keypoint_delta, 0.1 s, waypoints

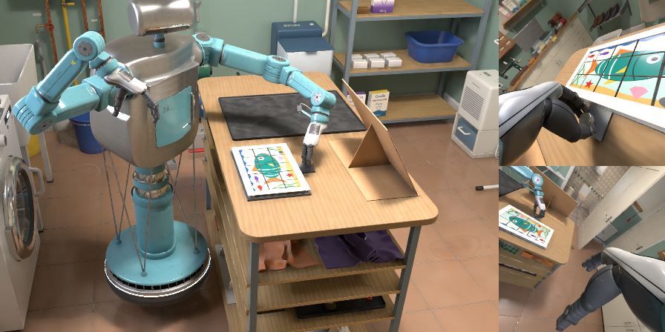R -304 687 1405, 0 100 0, 98 0 -20, 96, tips 15 -12 123, 21 106 124, 4 106 125. L 233 1013 1728, 0 100 0, 30 0 95, 22, tips 18 -27 125, 24 -64 125, 7 -64 125. Base. Camera 1050, 1 52 86, 100 -2 0

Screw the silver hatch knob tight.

R501501499500499500500500500t500500500i500500500m500500500 L500501499502499484501500516t498486496i499505499m500505498 B501500500
